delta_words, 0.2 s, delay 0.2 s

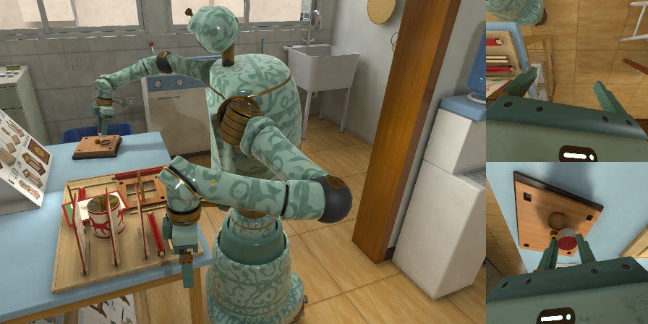R -632 615 1395, -18 97 -17, 67 0 -74, 36. L -112 541 535, -1 100 1, 15 1 -99, 110. Base. Camera 717, 1 48 88, 100 -2 0

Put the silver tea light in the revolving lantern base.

R left 1 down 18 away 19 cw 2 close 10 L right 0 B500500500
